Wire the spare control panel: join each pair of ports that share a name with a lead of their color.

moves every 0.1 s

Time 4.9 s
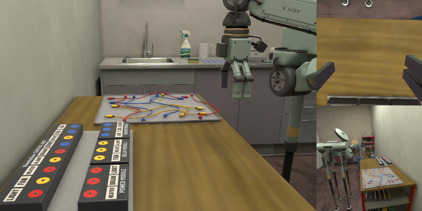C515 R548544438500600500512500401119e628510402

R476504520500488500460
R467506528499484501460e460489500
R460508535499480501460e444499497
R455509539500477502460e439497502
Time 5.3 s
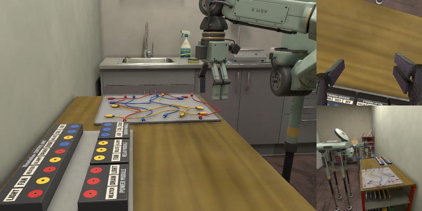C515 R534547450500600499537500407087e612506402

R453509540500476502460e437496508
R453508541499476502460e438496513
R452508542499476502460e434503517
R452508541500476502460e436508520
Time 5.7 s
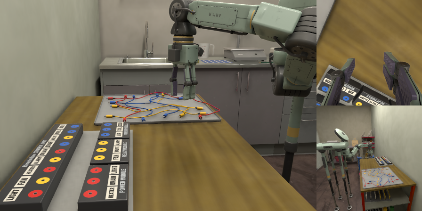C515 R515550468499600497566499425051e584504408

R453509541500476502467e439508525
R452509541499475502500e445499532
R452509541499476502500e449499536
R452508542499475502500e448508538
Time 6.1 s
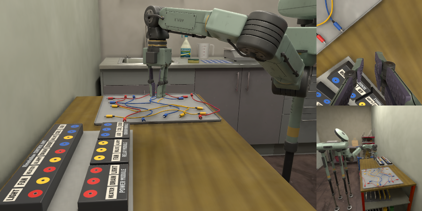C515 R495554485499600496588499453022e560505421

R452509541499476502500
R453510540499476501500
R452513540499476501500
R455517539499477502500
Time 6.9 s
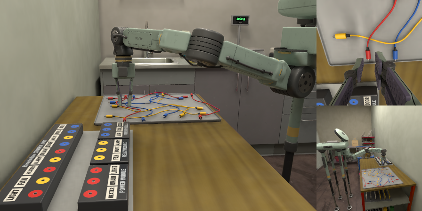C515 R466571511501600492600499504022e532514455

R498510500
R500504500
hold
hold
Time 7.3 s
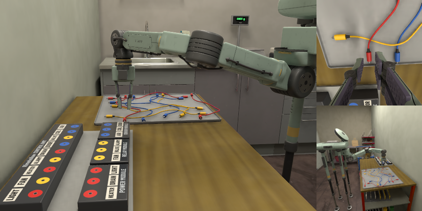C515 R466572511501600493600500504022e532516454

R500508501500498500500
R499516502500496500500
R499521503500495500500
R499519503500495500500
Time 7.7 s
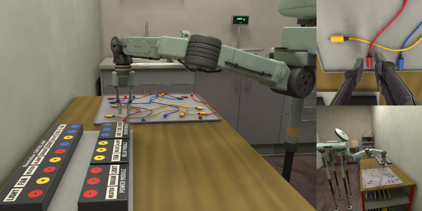C515 R465579512501600493600500509022e531518455

R500511502
R500504501
hold
hold
R500501500
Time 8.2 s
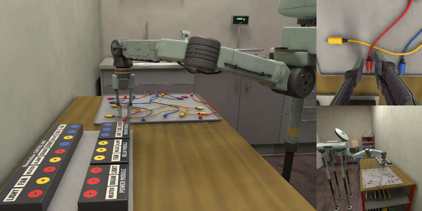C515 R465581512501600493599500511022e530520455

R500504500
R500506500
R500506499
R500505499
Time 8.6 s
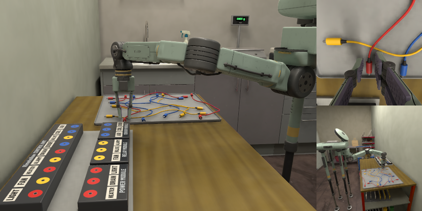C515 R465583512501600493599500511022e530520455

R500506500
R500506501
R500506501
R500500500
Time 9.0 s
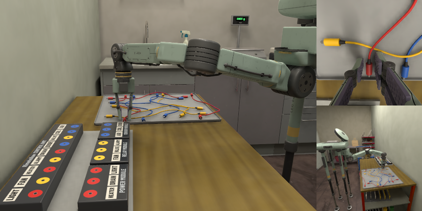C515 R465584512501600493599500511022e530521454

hold
hold
hold
hold
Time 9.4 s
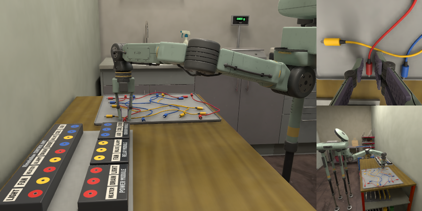C515 R465584512501600493599500511022e530521454

hold
R499500502
R499500502501499501490
hold
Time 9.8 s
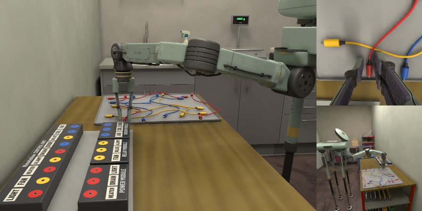C515 R465584513501600493599500512019e530521454

hold
hold
hold
hold
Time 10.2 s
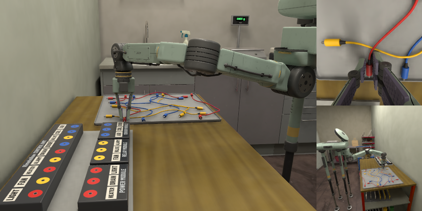C515 R465584513500600494599500512013e530521454

hold
R499493502501501500500
R499483505503501500500
R498466509506499501500
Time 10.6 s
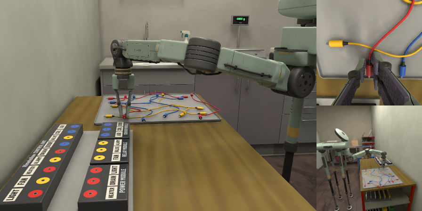C515 R465579514500600497599500511013e530520454

R496453512509498501500
R495443515511497502500
R494438518512495502500
R494437520512493502500
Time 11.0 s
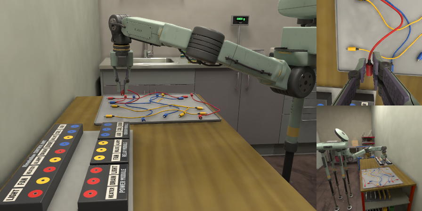C515 R463555521497599513599501517013e532513456

R494437521512491502500
R493437521512490503500
R493437520512490504500
R494437520512491504500
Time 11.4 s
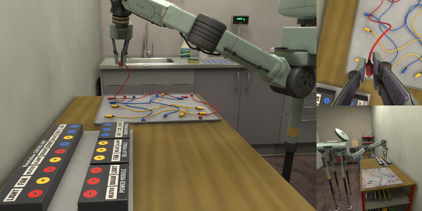C515 R460528529490595529595500531013e534505462

R496438519512491504500e503485517
R504438517512490505500e505488507
R515442512511489505500e507491494
R531451502510489505500e510498472
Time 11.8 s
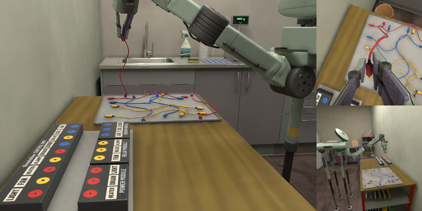C515 R464502536479588542590500544013e536499466

R545460494509490505500e512505457
R554475486507491504500e514510450
R560486481506492503500e519510448
R563493478504493502500
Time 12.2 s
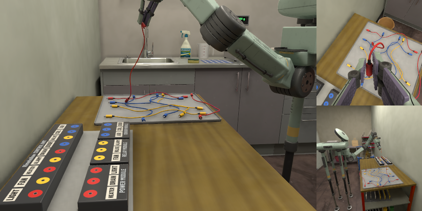C515 R487492529468582547583500556013e542501446

R562496477503494502500
R559497472503494502500
R555498465503494501500
R547499455503494501500
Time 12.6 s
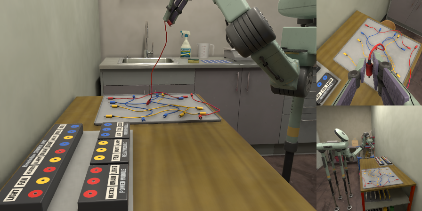C515 R511490516460578548577501564013e555504427

R538500447502493501500e540515459
R527500439502492500500
R518501435501493500500
R511502435501493500500e537521471
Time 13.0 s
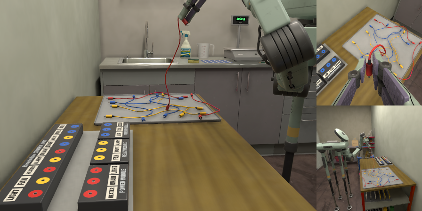C515 R521490491453575545570500572013e571511411

R508502434501493500500e546516473
R507502433501493501500e556510476
R507502432500493501500e552510481
R506506433500492501500e551512485
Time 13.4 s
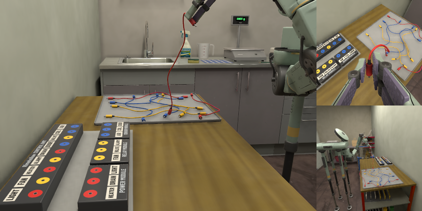C515 R524491463447574542562500579013e592518400

R506511435501492501500e547516488
R506518436501491501500
R505523437500491500500
R503530441500491500500e532525495
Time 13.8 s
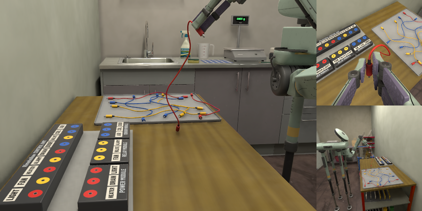C515 R526499436441573536551499586013e608527396

R501534443500490500500e530528496
R493536446499489500500
R483538450499489500500
R470539459500489500500
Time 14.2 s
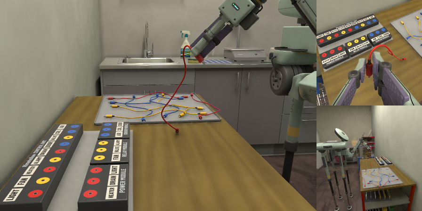C515 R521514414436572527538499593013e617539394

R459538465500488500500
R450536473499488500500
R447534479499489500500
R445534482499489500500
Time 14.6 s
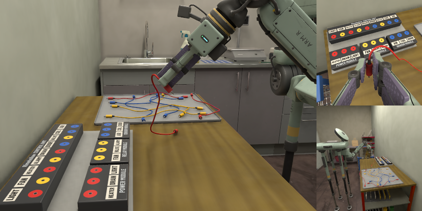C515 R501530403433573516523499597013e610545394

R445534483499488501500
R447537485500488501500
R452541487500488501500
R460544490499488500500
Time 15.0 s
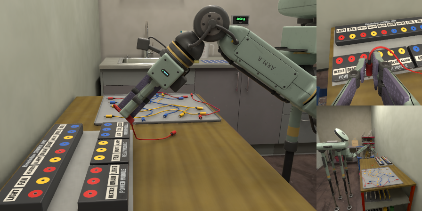C515 R480546396432573505506499600013e600549395

R466547493499489500500
R470545496500490501500
R471540498500491501500
R469528499500494501500
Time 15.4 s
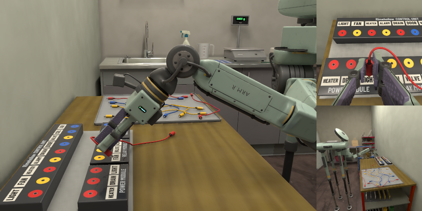C515 R468564394432573496493499600013e593556397

R468515499499496500500
R472506499
R478501499
R487499500500500501500
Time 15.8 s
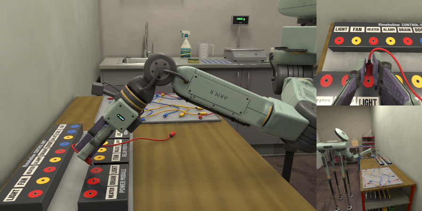C515 R457567393432573494490500600013e584555399

hold
hold
R500499500
hold
R500500500
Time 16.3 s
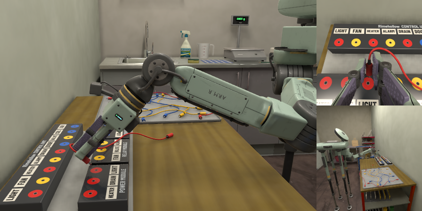C515 R457567393432573494491500600013e583555400

R502502500
R504504500
R505504500
R505504500
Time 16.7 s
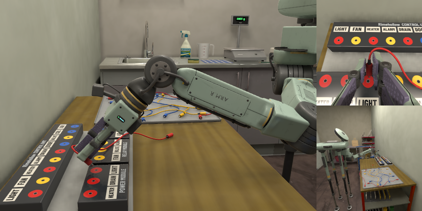C515 R458568393432573494491500600013e585556399

R504504499
R504504499
R503504500
R501503500e500507501
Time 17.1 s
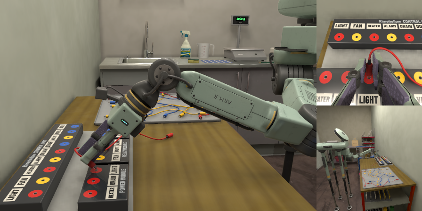C515 R460570393432573494491500600013e586557399

R500503500e499505501
R500503500
R500502500
R500504500
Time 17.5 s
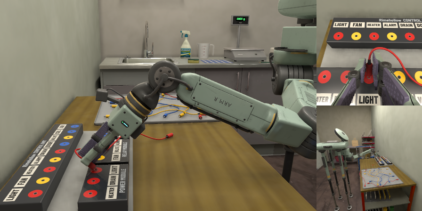C515 R460570393432573494491500600013e586559399

R500500500
hold
hold
hold
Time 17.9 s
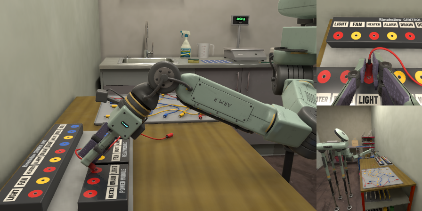C515 R460571393432573494491500600013e586559399

hold
hold
R500500500
hold
R501500500
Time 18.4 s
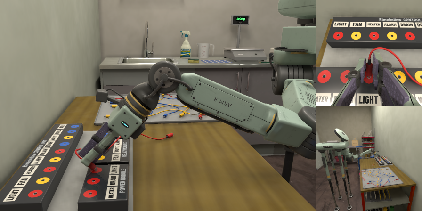C515 R460571393432573494491500600013e586559399

R503500500
R506499500
R508498501
R509499501
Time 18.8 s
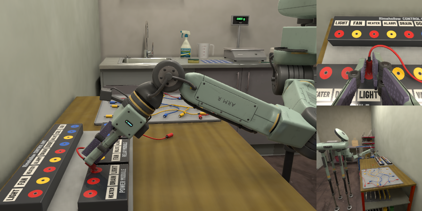C515 R462570393432573494491500600012e588559399

R508499501
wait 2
R500500500
hold
R500500500500500500496
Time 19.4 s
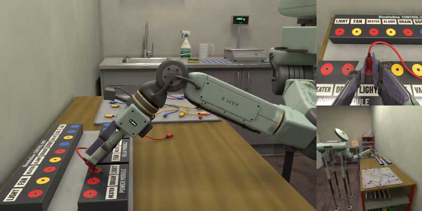C515 R464570393432573494491500600012e590559398

hold
hold
hold
hold
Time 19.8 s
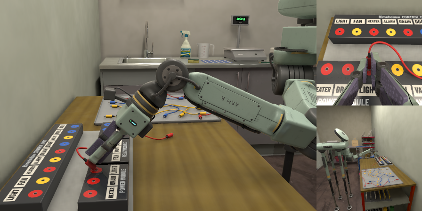C515 R464570393432573494491500600006e590559398

R500503500
R500507500
R500509500
R500509500
